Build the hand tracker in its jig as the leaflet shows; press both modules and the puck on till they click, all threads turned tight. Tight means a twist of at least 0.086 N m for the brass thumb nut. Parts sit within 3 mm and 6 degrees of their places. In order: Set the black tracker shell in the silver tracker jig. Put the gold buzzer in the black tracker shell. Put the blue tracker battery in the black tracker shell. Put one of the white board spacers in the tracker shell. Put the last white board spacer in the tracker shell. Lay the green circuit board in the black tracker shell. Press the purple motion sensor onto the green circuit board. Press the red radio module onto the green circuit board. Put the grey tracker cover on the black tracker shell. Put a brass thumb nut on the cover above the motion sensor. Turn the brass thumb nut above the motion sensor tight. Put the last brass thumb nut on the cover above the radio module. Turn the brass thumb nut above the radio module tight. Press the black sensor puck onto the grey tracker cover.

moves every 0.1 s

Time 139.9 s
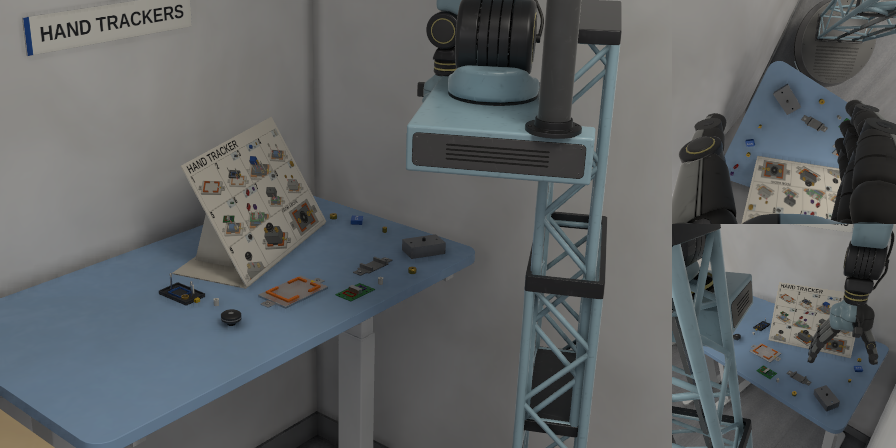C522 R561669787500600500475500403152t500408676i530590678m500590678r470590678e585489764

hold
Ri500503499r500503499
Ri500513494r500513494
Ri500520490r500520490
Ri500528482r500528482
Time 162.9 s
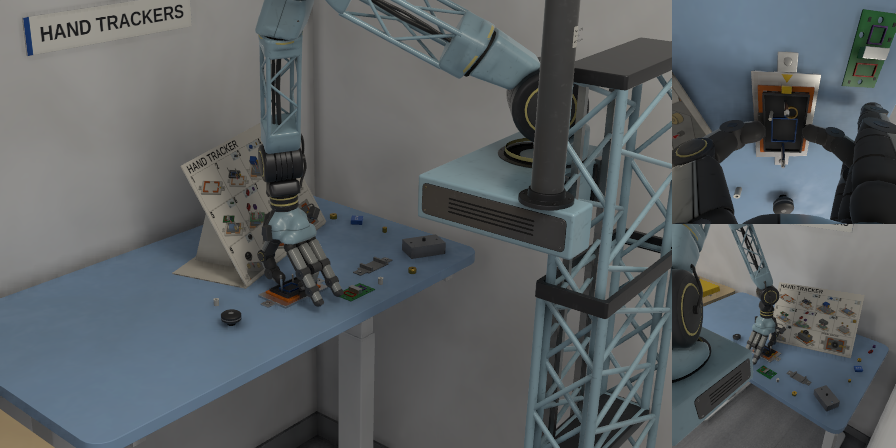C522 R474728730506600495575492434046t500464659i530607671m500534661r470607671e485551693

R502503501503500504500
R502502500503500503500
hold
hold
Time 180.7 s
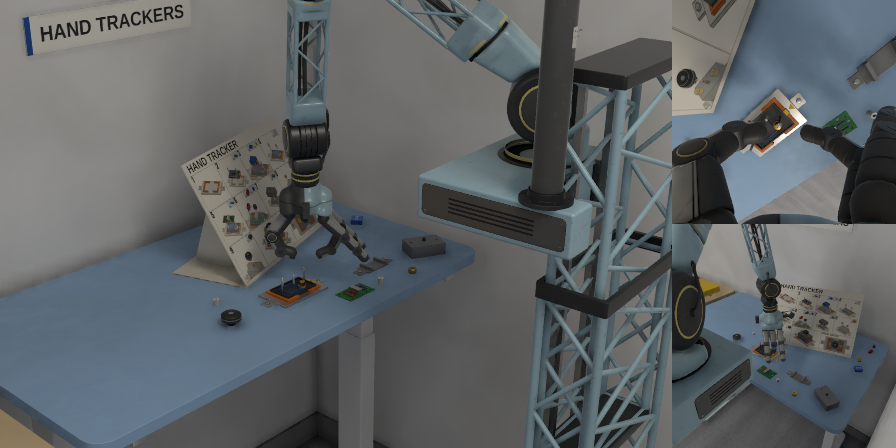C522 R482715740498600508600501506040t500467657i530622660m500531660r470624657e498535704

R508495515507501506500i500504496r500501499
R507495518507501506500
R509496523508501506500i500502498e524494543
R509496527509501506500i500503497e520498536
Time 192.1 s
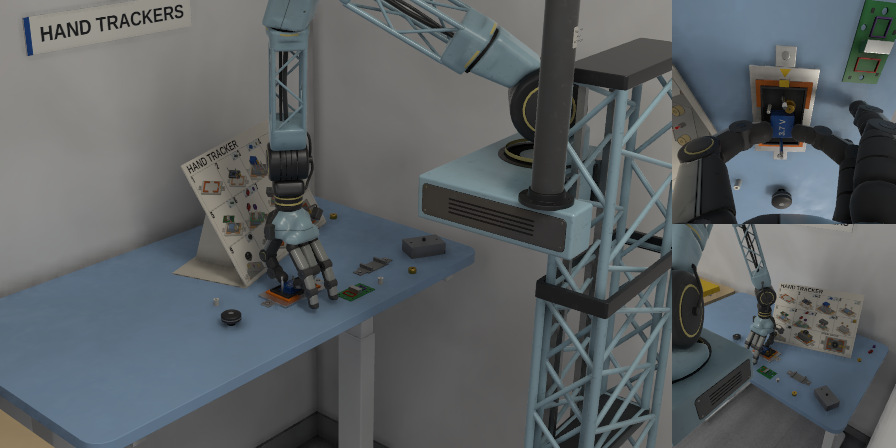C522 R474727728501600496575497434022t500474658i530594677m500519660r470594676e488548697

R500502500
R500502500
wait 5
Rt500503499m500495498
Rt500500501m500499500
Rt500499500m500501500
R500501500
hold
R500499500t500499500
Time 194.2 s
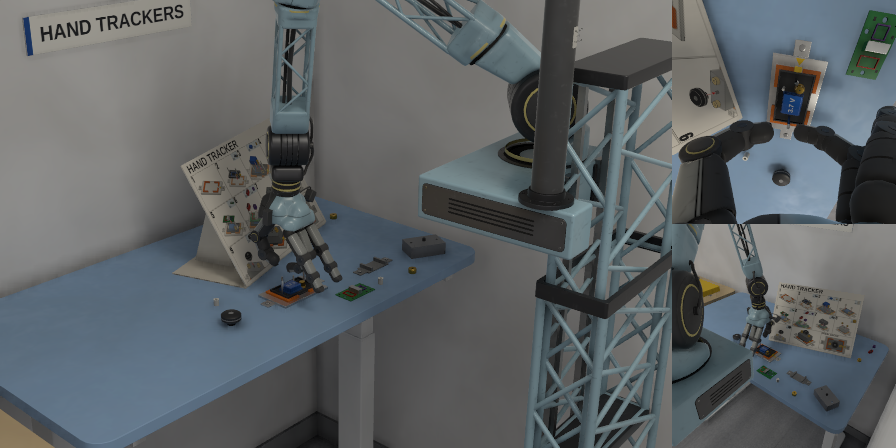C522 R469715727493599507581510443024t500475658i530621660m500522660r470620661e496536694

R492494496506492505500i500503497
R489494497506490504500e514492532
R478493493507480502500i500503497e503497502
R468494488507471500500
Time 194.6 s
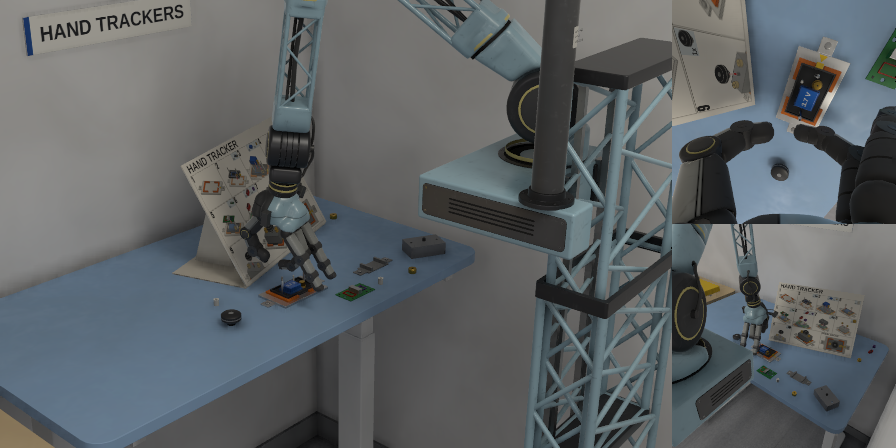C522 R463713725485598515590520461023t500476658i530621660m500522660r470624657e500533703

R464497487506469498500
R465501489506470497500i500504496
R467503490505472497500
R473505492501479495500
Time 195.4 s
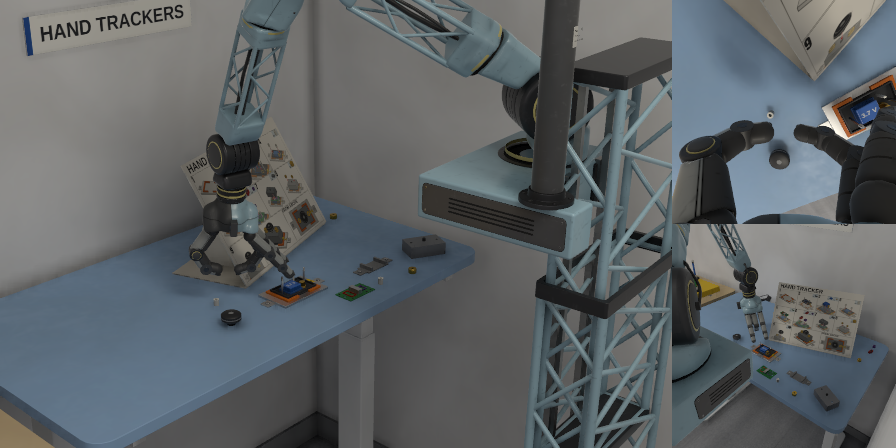C522 R440715717493599509597505524023t500476658i530621660m500522660r470624657e488546671

R484512496495492487500
R486515497496495488500i500503497
R491517498497498492500
R497515500
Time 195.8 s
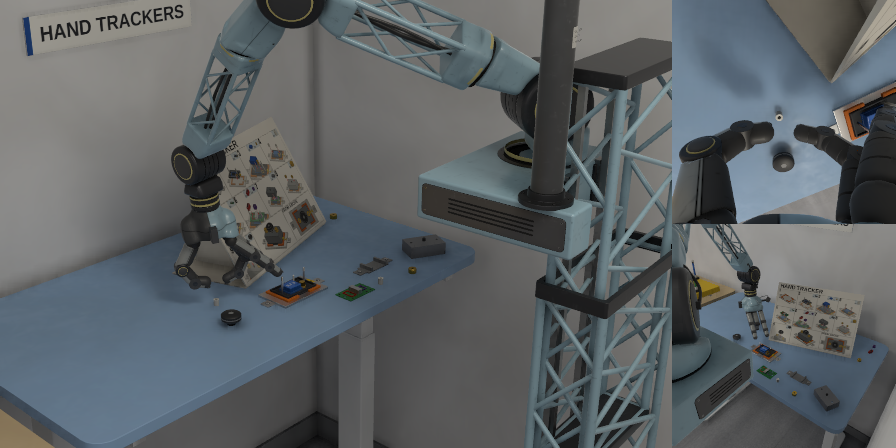C522 R435721716509600504594490533023t500476658i530620661m500522660r470624657e481559667

R499510501499500499500i500503497
R499505500
Ri500503497
Ri500503497
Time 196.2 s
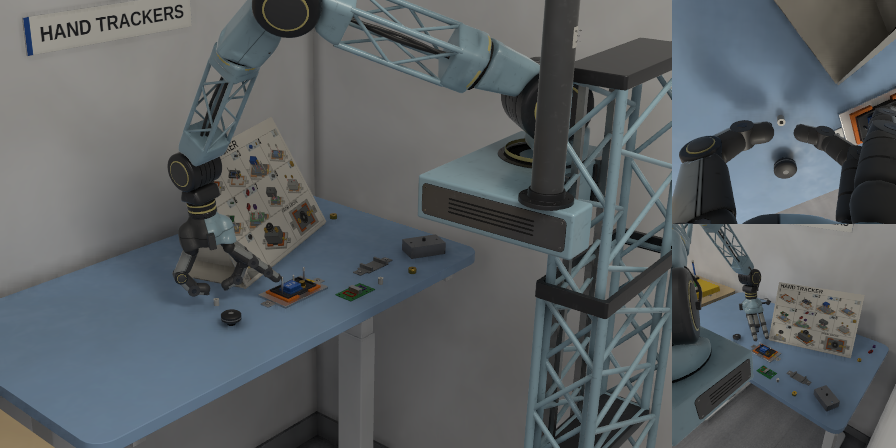C522 R435724716510599503594489533023t500476658i530619662m500522660r470624657e480562667

Ri500503497
R501500500i500503497
hold
hold
hold
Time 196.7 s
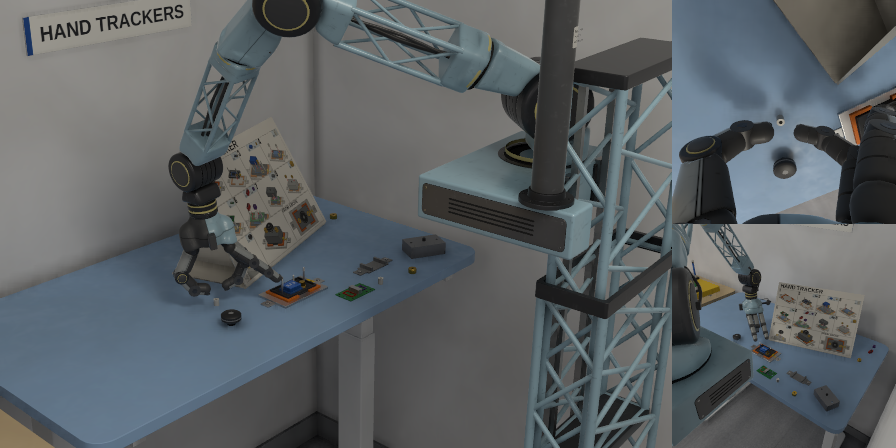C522 R435724716510599503594489533023t500476658i530616665m500522660r470624657e480562668

R500503499t500503500i500509492m500496500
R500506498t500505500m500495500
R500508498m500495500
R500509499t500504500m500495500
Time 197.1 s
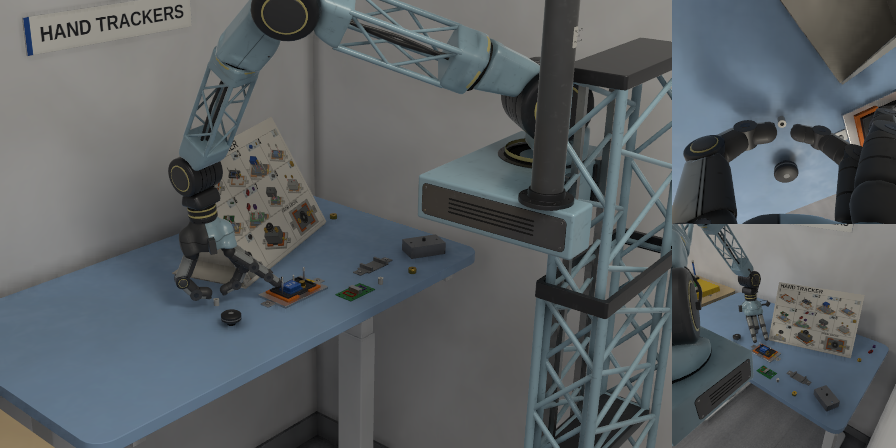C522 R435727715510599503594489533015t500480658i530620661m500518660r470624657e479564667

R500508500t500503500m500495500
R500506500t500503500m500495500
R500504500t500504500m500495500
Rt500504500m500495500
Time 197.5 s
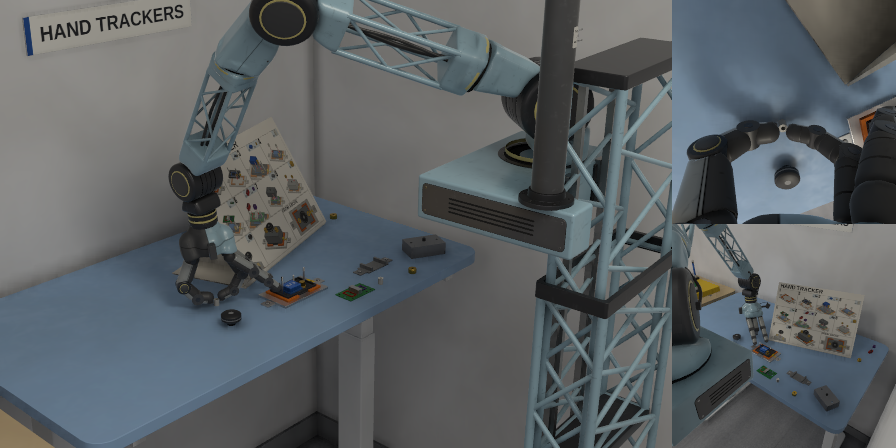C522 R435729715510599503594489533006t500483658i530620661m500512660r470624657e478566668

R500501500t500504500m500495500
Rt500500499m500499499
Rt500501498i500503497m500496497r500498502
Rt500502497i500500499m500495496r500494505
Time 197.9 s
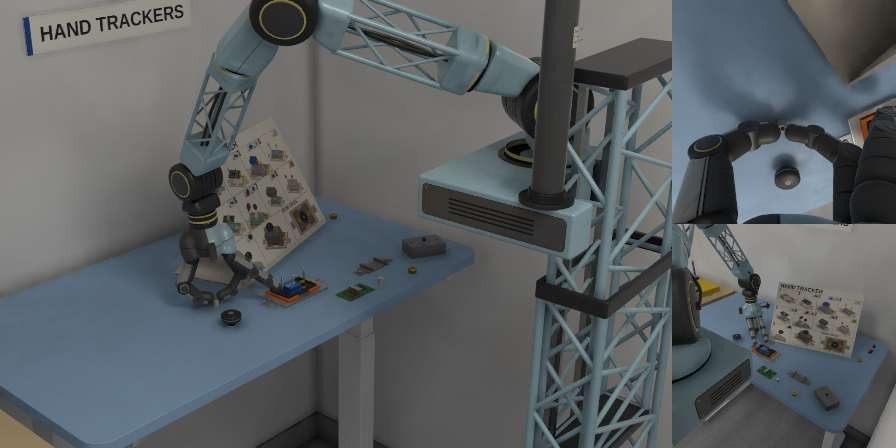C522 R435729715510599503594490533004t500483658i530620661m500511660r470624658e478566668

R501498500t500503498i500498502r500493506
R501495500i500498502m500495498r500494505
R500492500t500504498i500498502m500494497r500492506
R500489500i500496503m500493497r500492506
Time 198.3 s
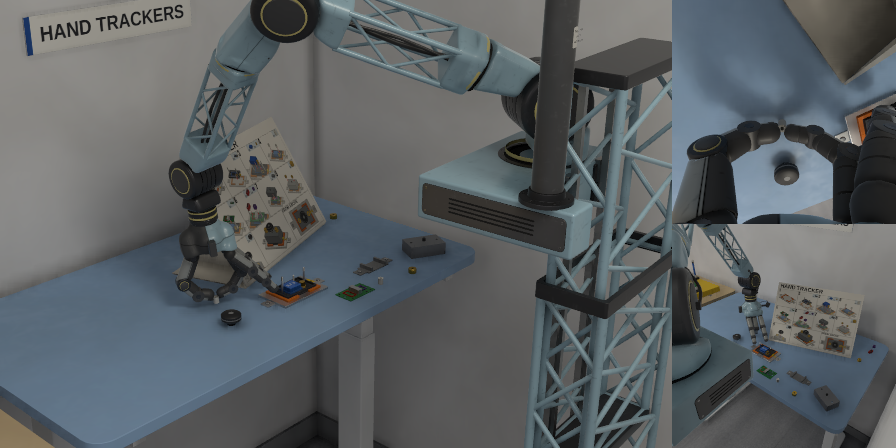C522 R435727715510599503594490533004t500483658i530616665m500510660r470615665e479565668

R500487500t500505498i500494504r500492506
R500487500i500495503r500492505
R500491500
R500494501i500501499m500492496r500495503
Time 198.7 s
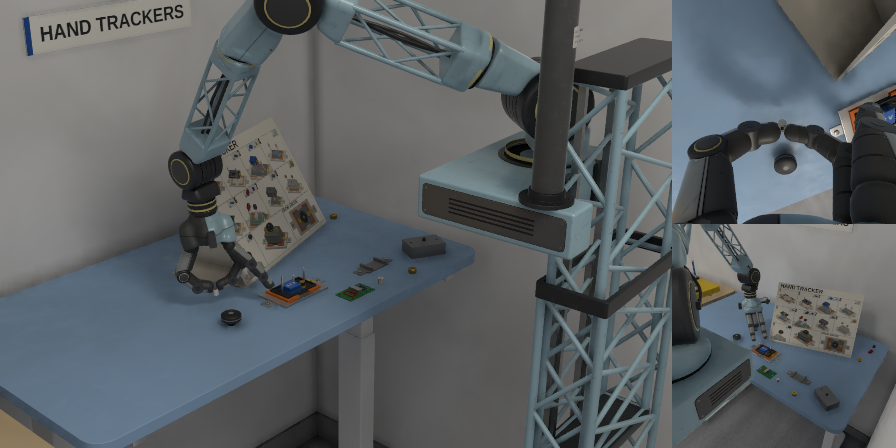C522 R435723715510599503594490533004t500484658i530604673m500510660r470606671e480561667

Rt500505497i500503498r500494503
R500498500
hold
Rr500495502
R501499501
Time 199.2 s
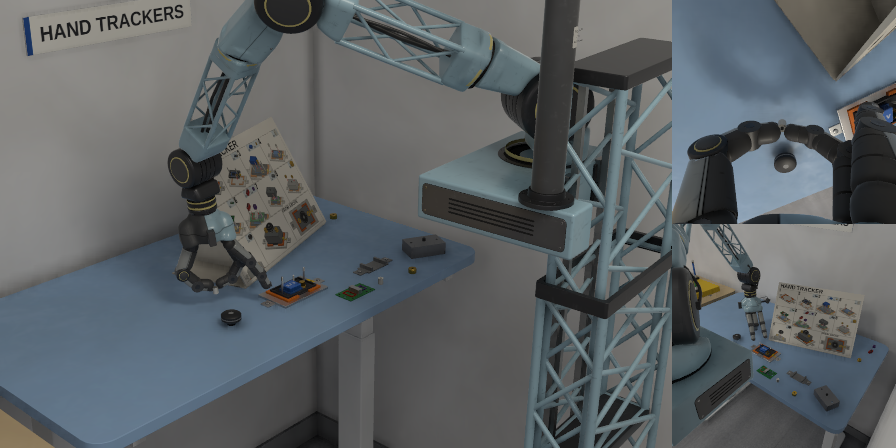C522 R435722715510599503594489533004t500484658i530604673m500510660r470600674e481561667

R502494501501500502500r500495502
R504489502502501504500
R509487502504502508500
R513487504506504512500
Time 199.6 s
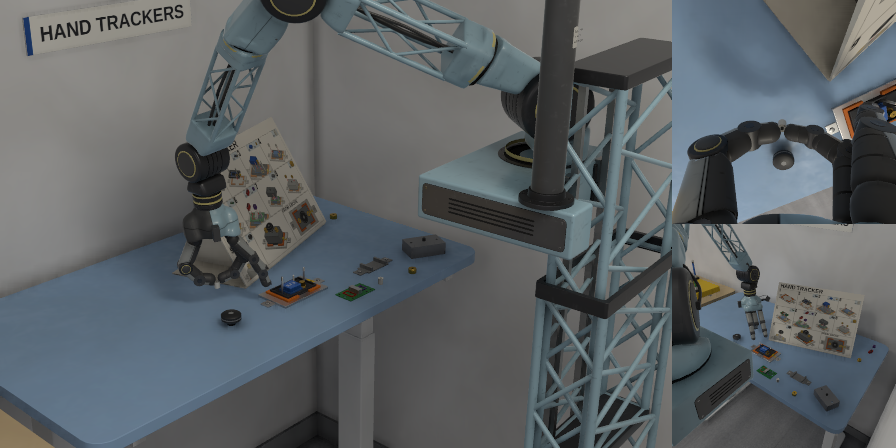C522 R436718716504600506595495531004t500483658i530604673m500510660r470596676e484555667

R514489505506505513500e516470507
R514491504505506512500e514475513
R513493504505506511500e513476523
R512493505505506510500
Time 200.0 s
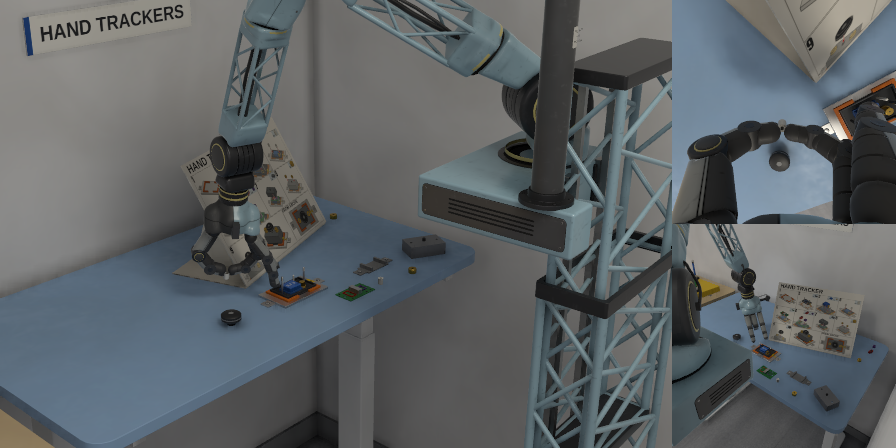C522 R442714718486598514597510523004t500483658i530604673m500510660r470595676e490543673

R518491507503510509500
R526489511500515507500e520477551
R531487513499518507500e522478548
R535488515497521506500e522481544
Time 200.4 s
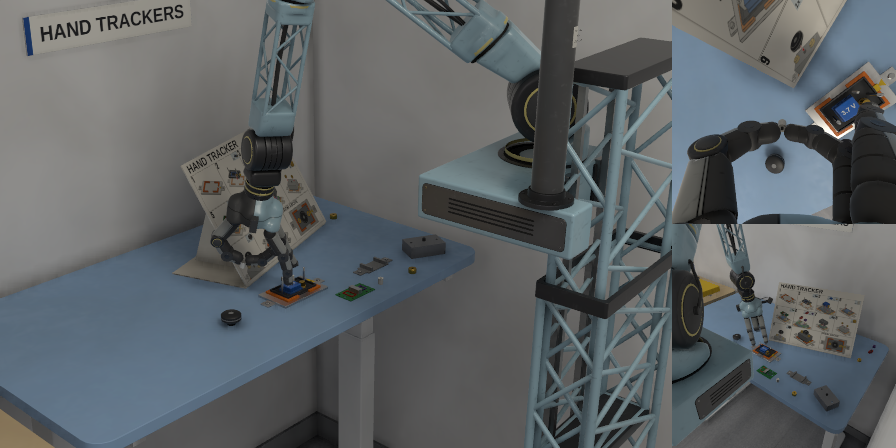C522 R451710722478595520598521504004t500484658i530604673m500510660r470595676e498533693

R542489518495526505500e523483542
R546493521492529501500e520486529
R545497521488527494500
R537501518484522490500
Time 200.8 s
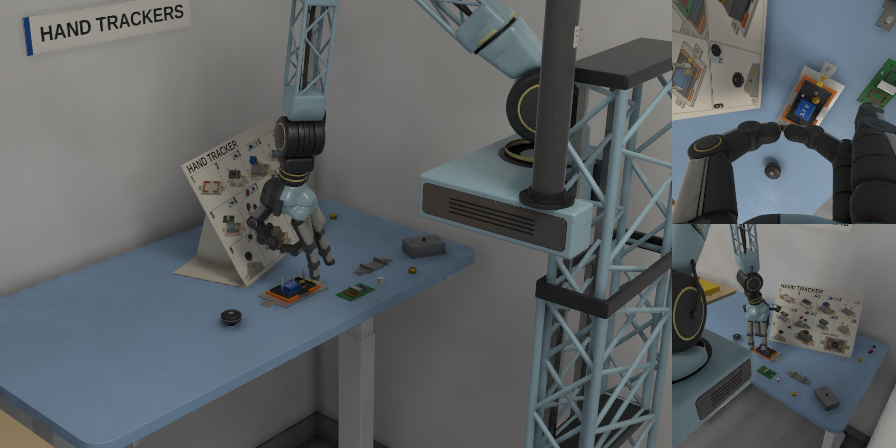C522 R470707731485597517591521464004t500484658i530604673m500510660r470595676e505527704

R526505513484515489500
R518509512487509490500
R512513508491504493500
R507515504495501496500
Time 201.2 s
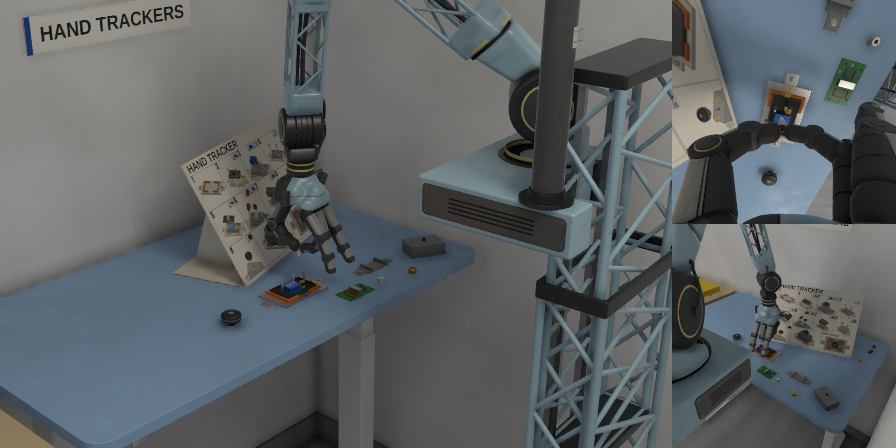C522 R479710735499600500585501448004t500483658i530604673m500510660r470595676e500532700

R503512502
R501507501500500499500
R500502499
hold
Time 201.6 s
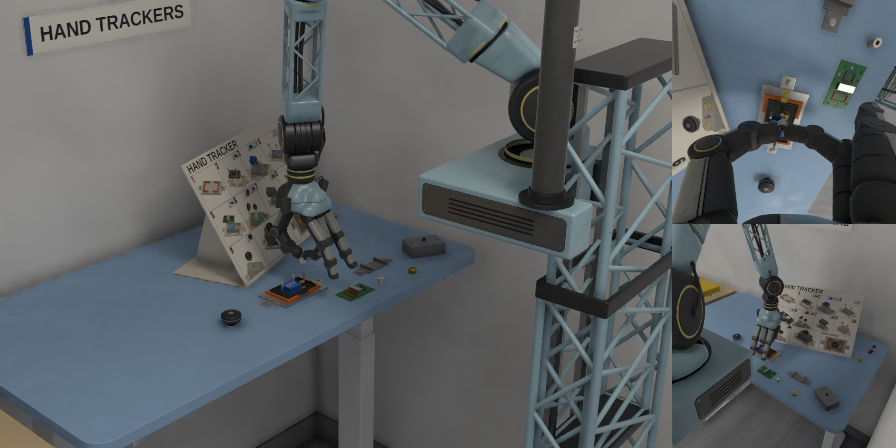C522 R480714735501600498585498448004t500483658i530604673m500510660r470595676e497535701

hold
hold
hold
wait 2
R501503502
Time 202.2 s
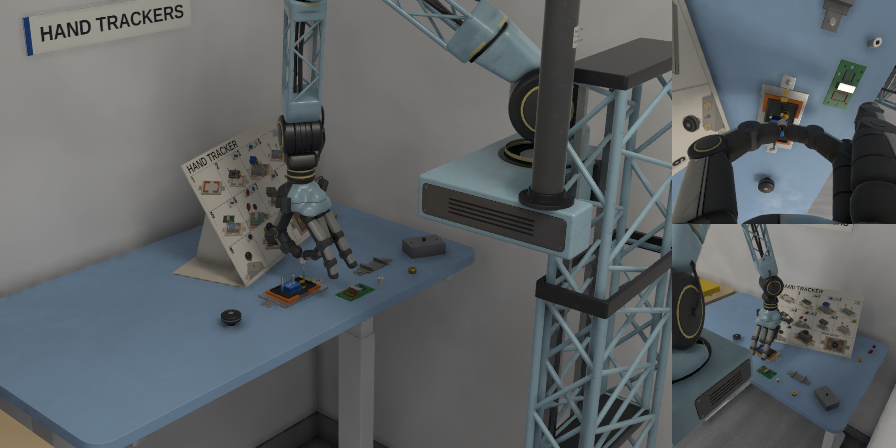C522 R480714735501600498585498448004t500483658i530604673m500510660r470595676e497535701

R501505502
R501506502
R501506501
R500505500
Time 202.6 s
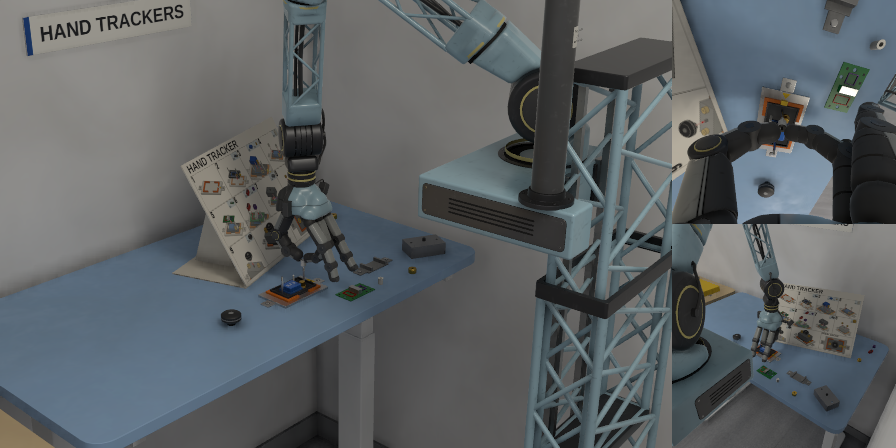C522 R481716736501600498585498448004t500483658i530604673m500510660r470595676e496537703

hold
R500501499
R500501499
R500502500
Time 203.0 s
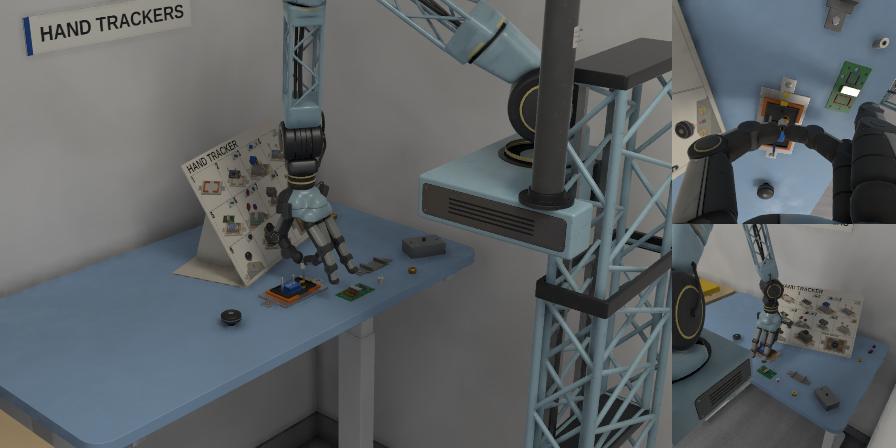C522 R481717736501600498585498448004t500483658i530604673m500510660r470595676e496538704

R500502501
R500502501
R500504500
R500506500
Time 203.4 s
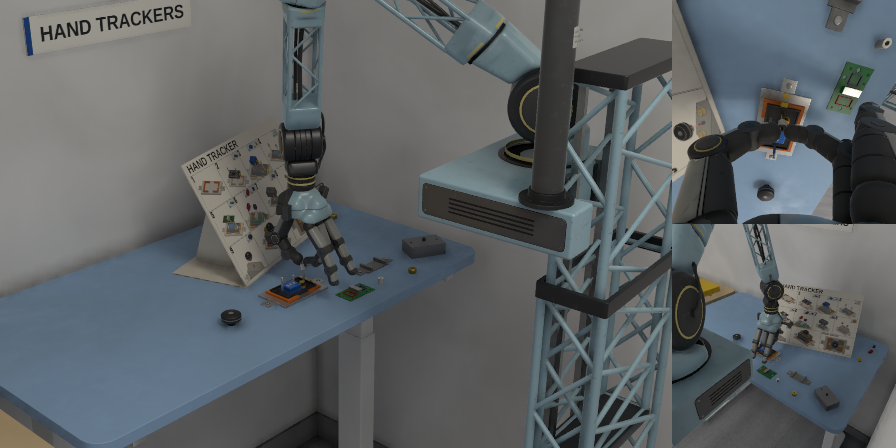C522 R480718736501600498585498448004t500483658i530604673m500510660r470595676e496539705

R500508500
R500509500
R500509500
R500509500
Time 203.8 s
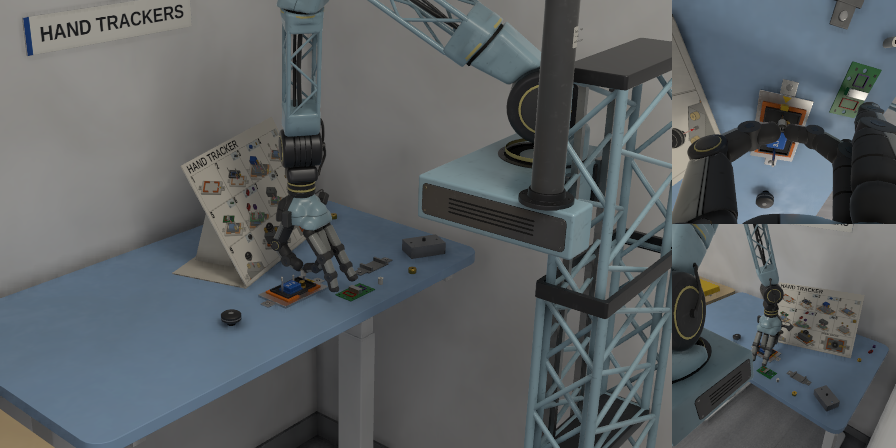C522 R480722736501600498585498448004t500484658i530604673m500510660r470595676e494542707

R500509500
R500510500
R500509500
R500507500
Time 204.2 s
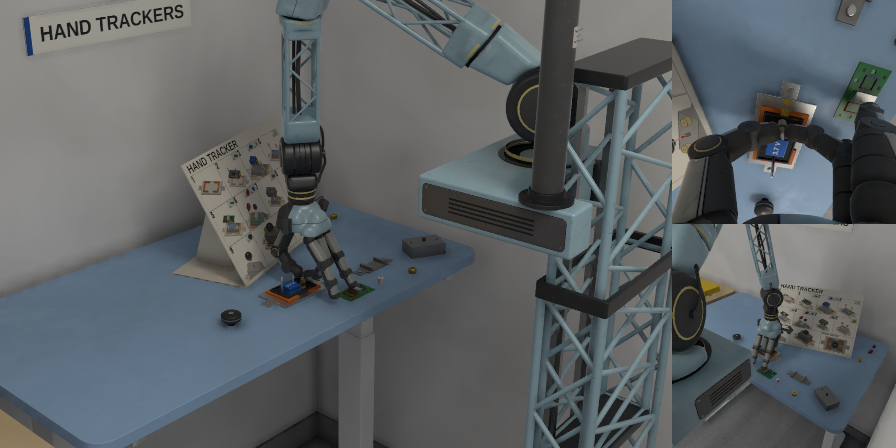C522 R480726736501600498585498448004t500484658i530604673m500511660r470595676e493545710

R500505499
hold
R500503499
hold
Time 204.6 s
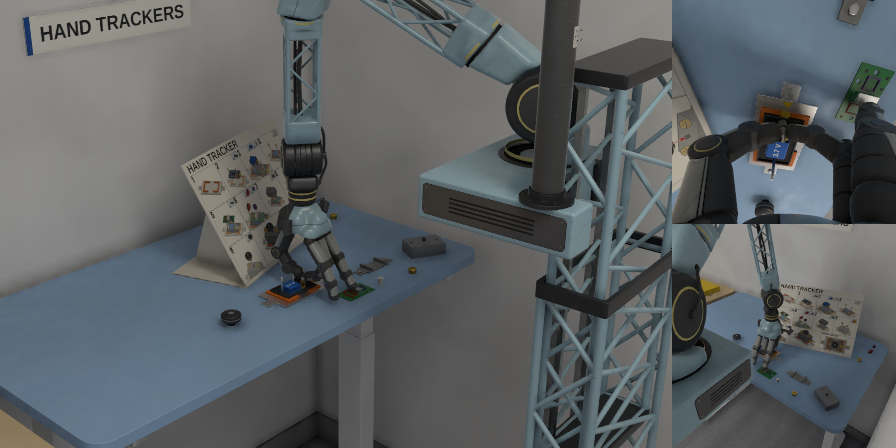C522 R480727736500600498585499447004t500484657i530604673m500511661r470595676e493545712

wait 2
Rt500502500i500502499m500495498
R500502499t500500499i500501500m500499500
Rt500499500m500501500
hold
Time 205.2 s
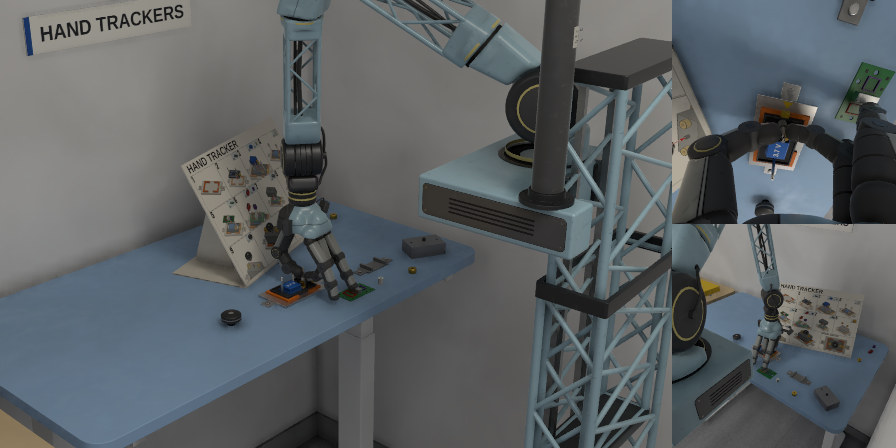C522 R480727736500600498585499447004t500484656i530605672m500512661r470595676e493545712

R500501499t500498501m500502500
R500499499t500497501i500501499m500502500r500502499
R500494499t500493501i500503498m500506500r500504498
R501488499t500488501i500512492m500509499r500515492
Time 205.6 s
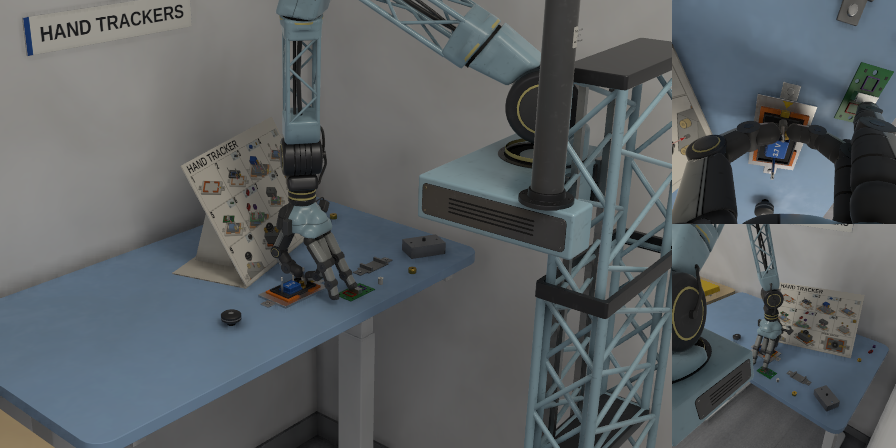C522 R480726736501600498585498448009t500482657i530603674m500514661r470597675e493544711

R506482499503499502500t500491501i500512492r500520488
R512480501506497504500t500496501i500516488r500519488
R518485502507495504500t500500501r500515489
R519492503506494503500i500506495r500510492
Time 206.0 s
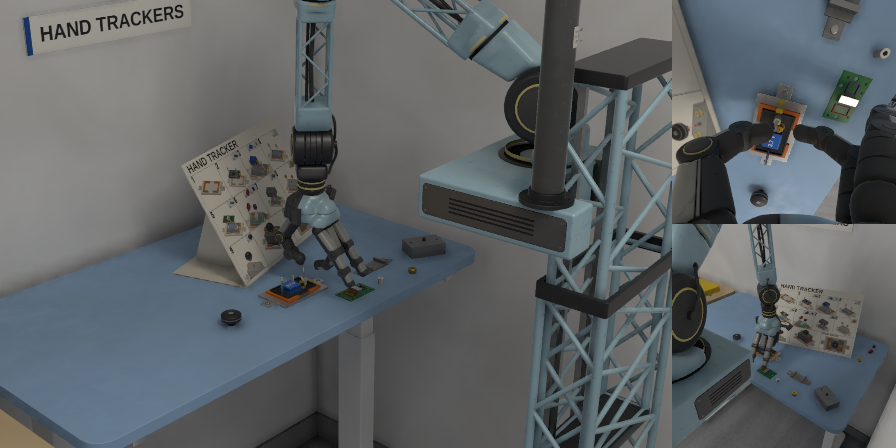C522 R485719736496600505587506451024t500474658i530617664m500522660r470618662e502536717

R519496502506494503500i500505496e528493543
R519496502506494503500t500501500i500505496r500504497e524495536
R521495502505492503500e520496528
R532496504501488499500i500505495e519496524
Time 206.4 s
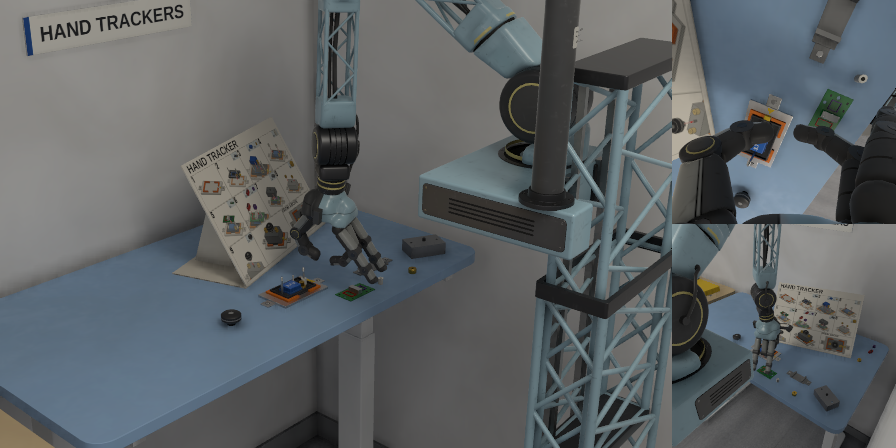C522 R493717738491599513591513461023t500475658i530621660m500522660r470625656e512533732

R544499507499483496500e520496523
R551501508497481494500i500504497e519499523
R551504508495481492500i500505496
R543507507493485489500
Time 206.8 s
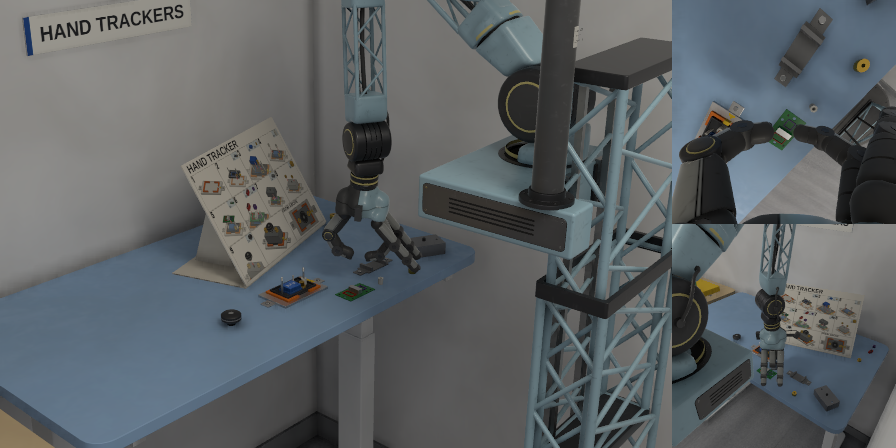C522 R513717741496600508599505486023t500476658i530623658m500522660r470625657e520532742

R534511505492490488500i500501499
R522513503494495490500
R513513503497498493500i500501499
R505510501
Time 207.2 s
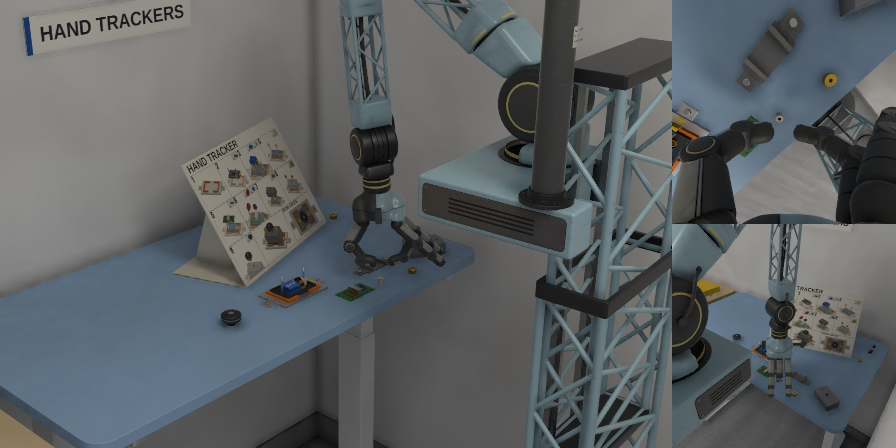C522 R524722742509600500600491497023t500476658i530623659m500522660r470625657e514537741

R501506500
R500503500
hold
hold
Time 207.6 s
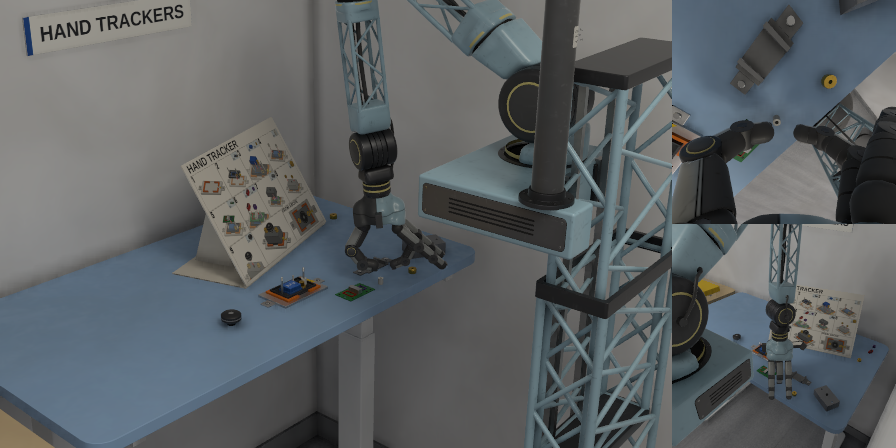C522 R525724743510599500599490497023t500476658i530623659m500522660r470625657e513539741

hold
hold
R497502499t500503500i500502498m500497500
R495505498t500505500m500495500
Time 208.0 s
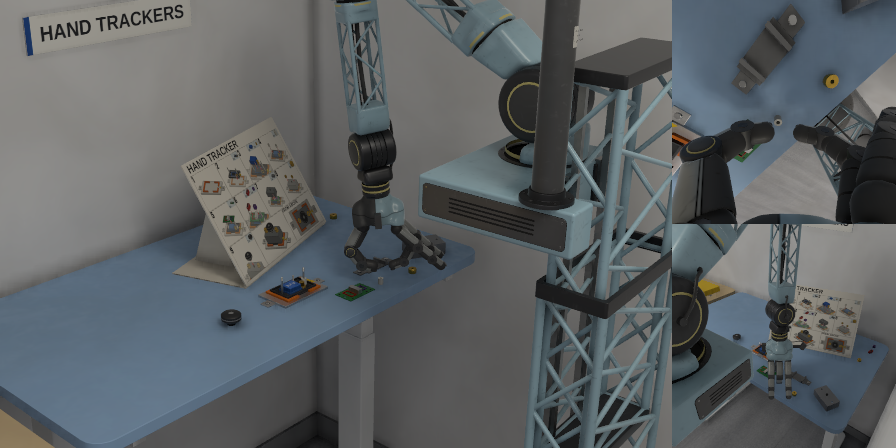C522 R524724742510599500599490497021t500477658i530623659m500521660r470625657e512539741

R496507498
R497508498t500504500m500495500
R498509499t500503500m500495500
R499509500t500503500m500495500
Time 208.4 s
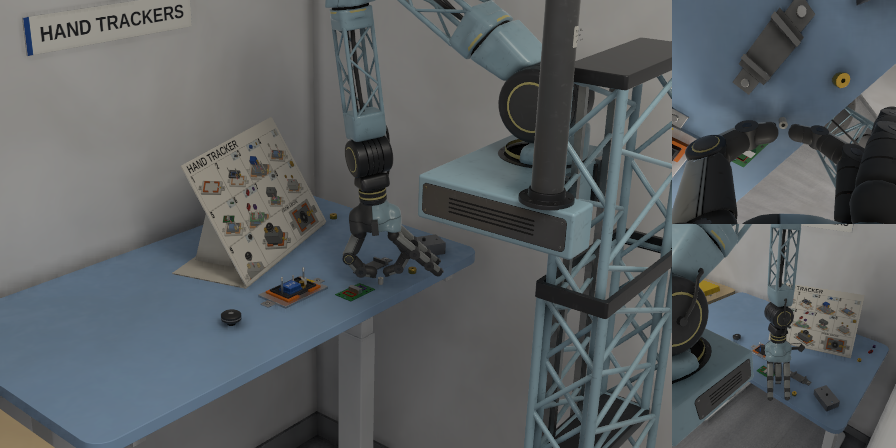C522 R523728742511599500599489497011t500481658i530622659m500515660r470625657e510543742

R500506500t500504500m500495500
R500503500t500504500m500495500
Rt500504500m500495500
R500501500t500500499m500499500
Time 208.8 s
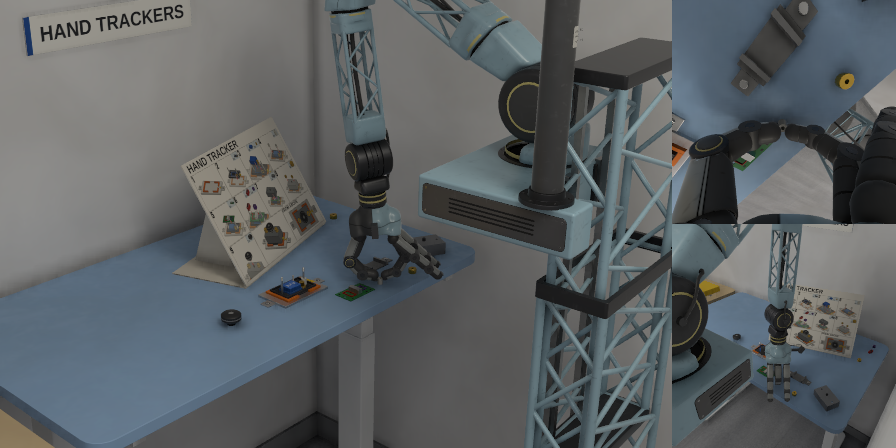C522 R523730742510599500599490497004t500484659i530622659m500511661r470625657e510545743

Rt500501498i500502498m500497497r500499501
Rt500502498i500498501m500494496r500496504
R500498500t500504497i500494505m500493495r500491507
R500495500i500492506m500493496r500491507
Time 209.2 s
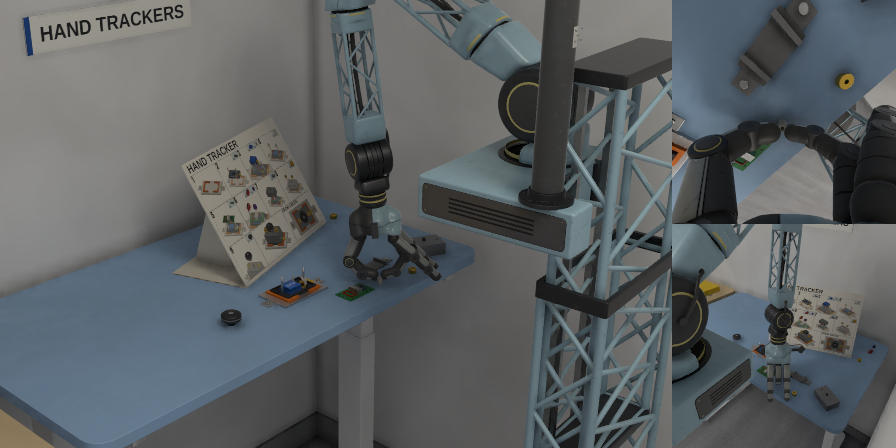C522 R523729742510599500599490497004t500484658i530616665m500511660r470619662e510545743

R500492500t500505497i500493505m500492496r500492506
R500489500i500495503r500492506
R500488500i500499501r500492505
R501488500r500492505
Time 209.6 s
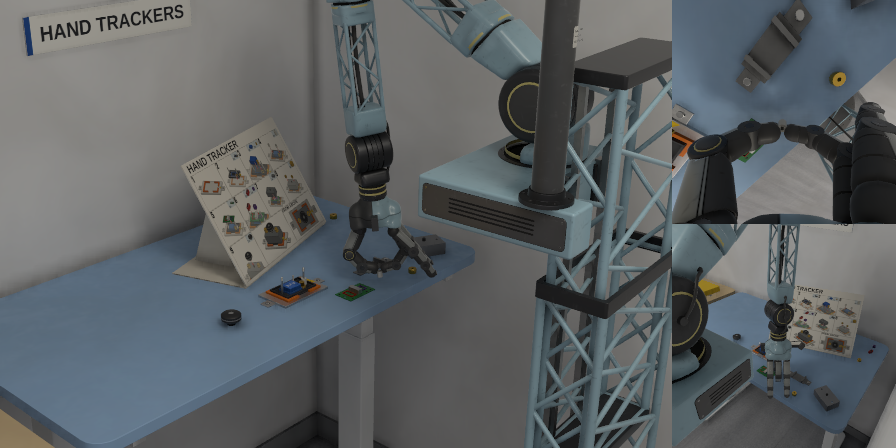C522 R523725742510599500599490497004t500484658i530605672m500510660r470609669e511540740

R501490500i500503498r500492505
R500494500r500492505
R500497500r500492505
hold
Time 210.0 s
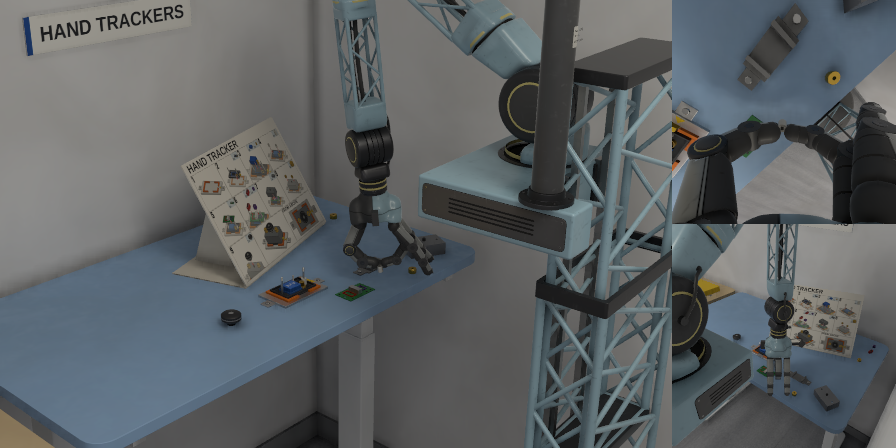C522 R523722742510599500599490497004t500483658i530606672m500510660r470600674e512537738

hold
hold
R496494499501500501500
R492488497502500503500
R483483492505501508500
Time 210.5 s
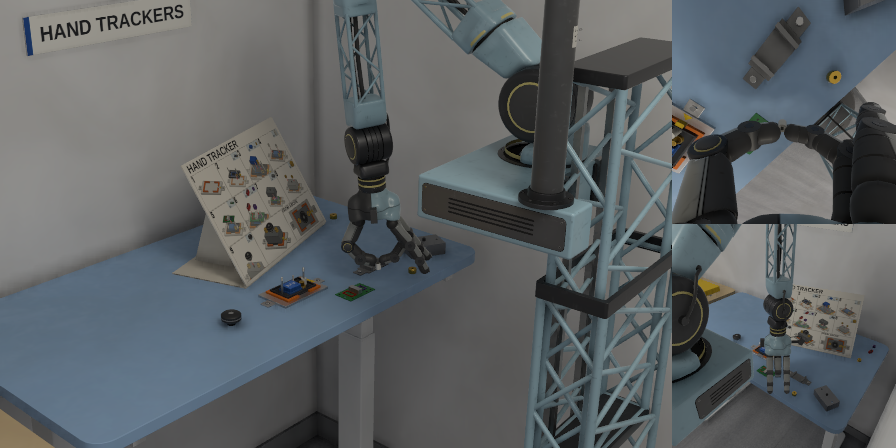C522 R521720741508600501600492497004t500483658i530605672m500510660r470598675e513535736

R472481488508503512500
R460481485509504512500
R449482481508505511500e496486473
R443485479506505509500e487490464
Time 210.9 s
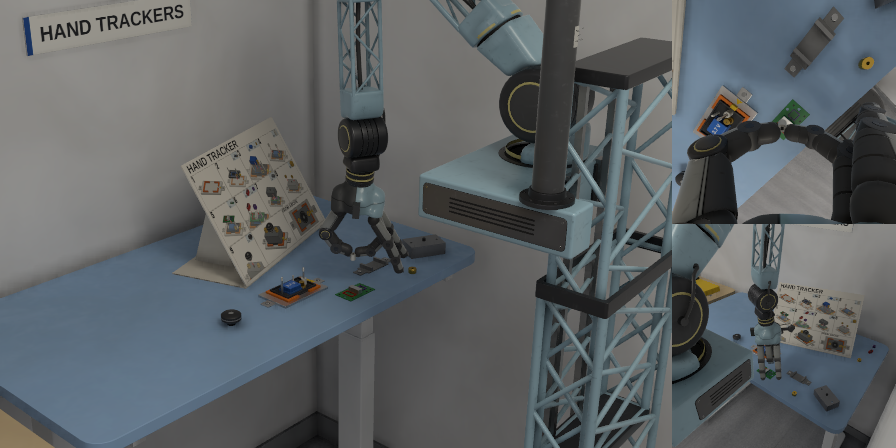C522 R505712735493599513599509491004t500483658i530605672m500510660r470598675e517528731

R444489480504505507500e485493462
R455494484500504504500
R464497488498503501500
R469498491497503500500
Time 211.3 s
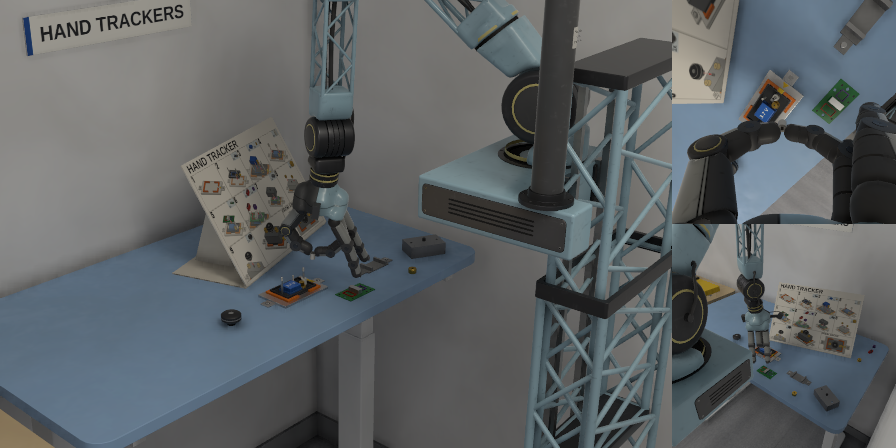C522 R485709728488598515598515485004t500483658i530605672m500510660r470598676e511526715

R472499491496503499500
R478502493494502497500
R483502495493501495500
R486503496493501494500e481512463
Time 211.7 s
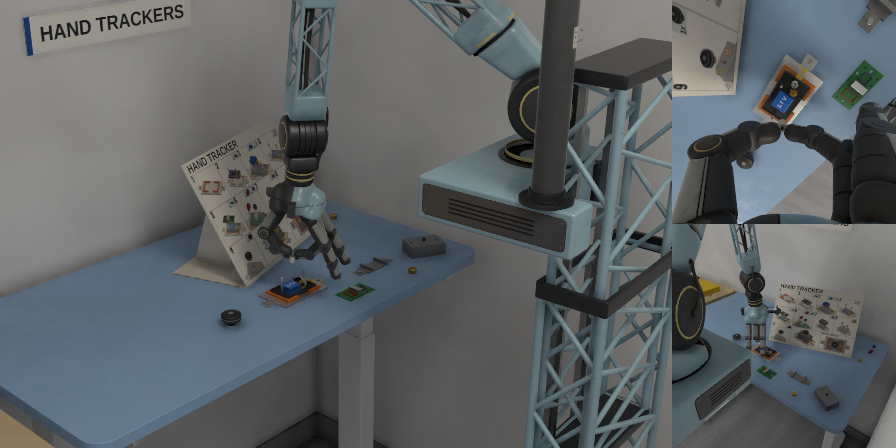C522 R475709724492599507598509481004t500483658i530605672m500510660r470598676e503528698

R487503497494500494500e484513474
R489508498495500495500e484516485
R491512498496500497500e486516494
R495511499
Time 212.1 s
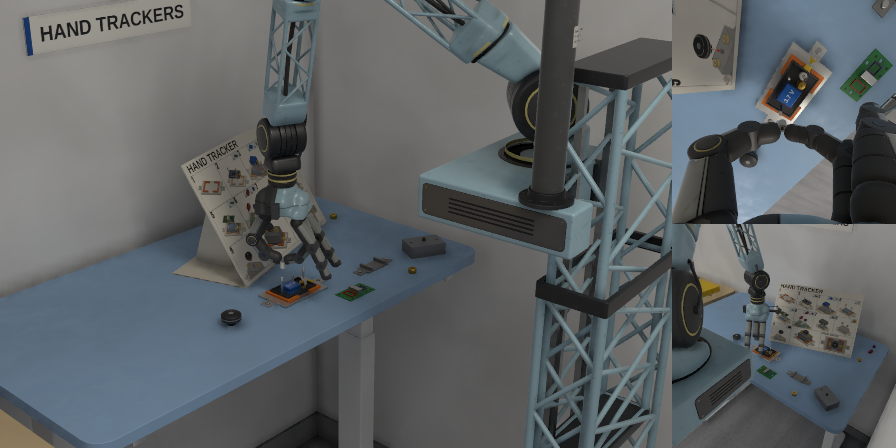C522 R470712723500600500598500480004t500483658i530605672m500510660r470598676e496535690

R499507500
hold
hold
hold
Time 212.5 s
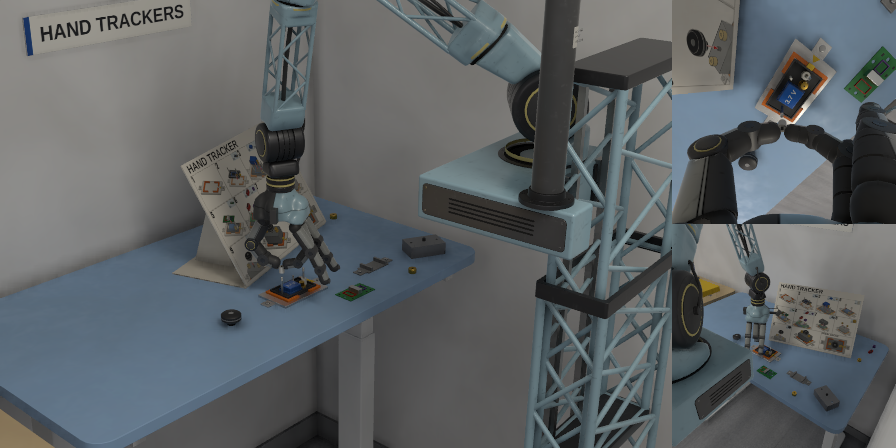C522 R470714723500600499598500480004t500483658i530605672m500510660r470598676e495536691

hold
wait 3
R500503502
R500505503
R500506503
